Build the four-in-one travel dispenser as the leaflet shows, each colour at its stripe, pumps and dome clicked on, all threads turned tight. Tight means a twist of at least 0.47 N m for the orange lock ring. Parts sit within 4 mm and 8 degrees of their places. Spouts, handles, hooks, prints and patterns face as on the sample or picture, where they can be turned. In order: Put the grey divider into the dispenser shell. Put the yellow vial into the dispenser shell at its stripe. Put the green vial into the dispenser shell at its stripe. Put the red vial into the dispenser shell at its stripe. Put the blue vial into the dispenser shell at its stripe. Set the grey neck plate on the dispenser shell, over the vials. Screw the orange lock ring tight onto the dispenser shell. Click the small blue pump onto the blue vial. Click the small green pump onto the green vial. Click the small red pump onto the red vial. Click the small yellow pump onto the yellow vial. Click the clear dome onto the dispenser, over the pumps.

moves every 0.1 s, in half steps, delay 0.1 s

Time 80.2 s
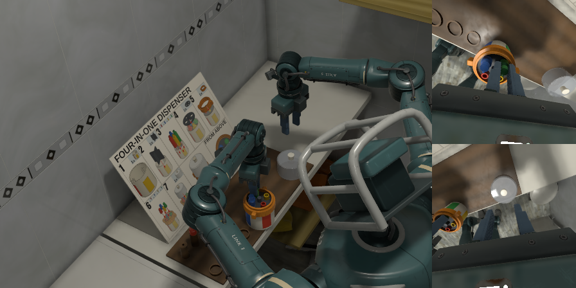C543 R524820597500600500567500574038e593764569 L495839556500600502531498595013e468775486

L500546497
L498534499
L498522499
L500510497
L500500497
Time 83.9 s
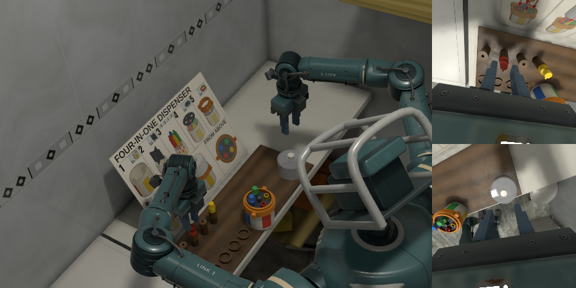C543 R523821597500600500567500574038e593763569 L452844532500600501556499583025e442777459

hold
hold
hold
hold
L500500500500500500484
hold
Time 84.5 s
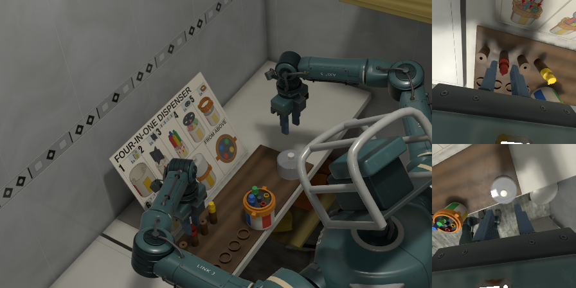C543 R523821597500600500567500574038e593763569 L452846533500600500555500583025e442777460

hold
hold
L500498500
L500484500500500500495
L500464500
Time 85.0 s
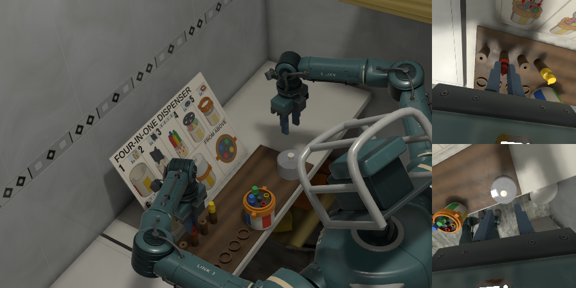C543 R523821597500600500567500574038e593763569 L452845533500600500555500583013e442777459

L504440501
L514422505500498500500e510456500
L550428513500492500500e520458517
L590442525500486500500e532466535
L608450530499484502500e542468545
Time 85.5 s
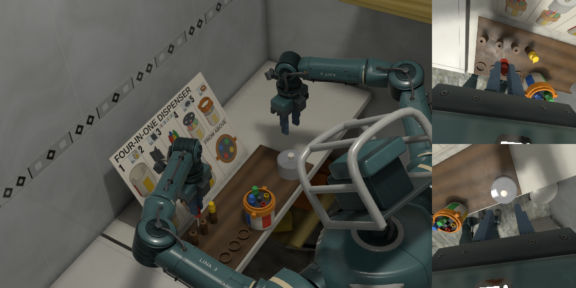C543 R523820597500600500567500574038e593763569 L459828534500600500552500586013e444769460

L611452530500482500500e550466548
L611452530500482500500
L610458529500484500500
L604484527501484498500
L589512524501486498500
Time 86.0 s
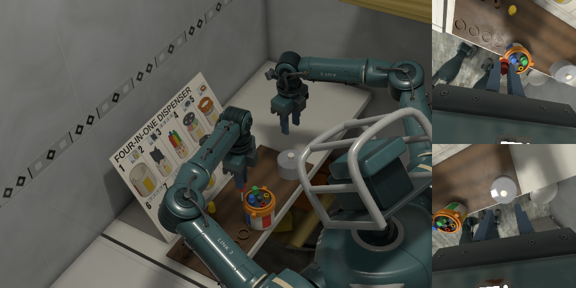C543 R523821597500600500567500574038e593764569 L493816544499600500536500593013e461761476

L556530515500492500500e532506528
L523534506
L503522500
hold
hold
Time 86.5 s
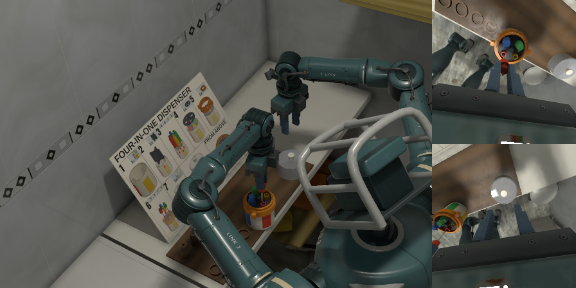C543 R523821597500600500567500574038e593763569 L500822546499600500532500595013e465762480

L500500500
L500502500
L501512498501500496500
L504524498501500491500
L501540498503500495500
L501552498504500501500
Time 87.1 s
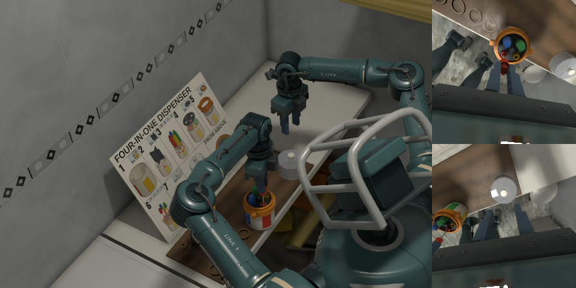C543 R523821597500600500567500574038e593763569 L500828545503600501532498595013e462766480

L501546498503500502500
L501532498
L501518498502500501500
L500510500
L497504505
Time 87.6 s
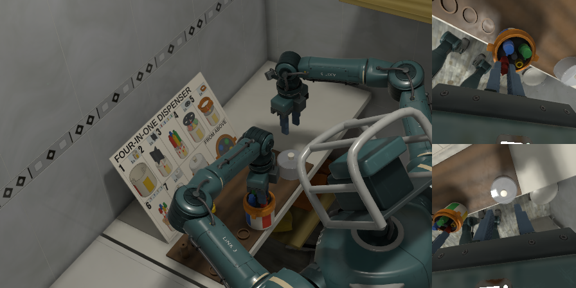C543 R523820597500600500567500574038e593763569 L501836545501600503532496595013e462769480

L494502508
L494502508
L497502508e504496501
L498502503498500499500
L500502500498500499500
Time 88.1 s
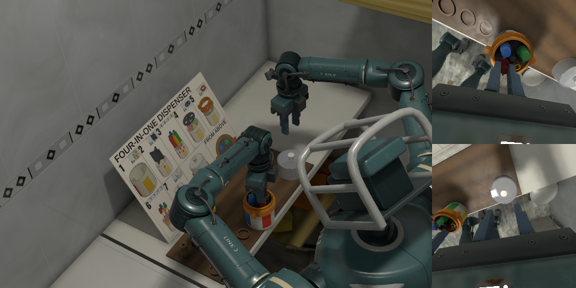C543 R523821597500600500567500574038e593764569 L500836547502600502532497595013e463769481

L502504497497500498500
L503502495497500498500
hold
L501500498
hold
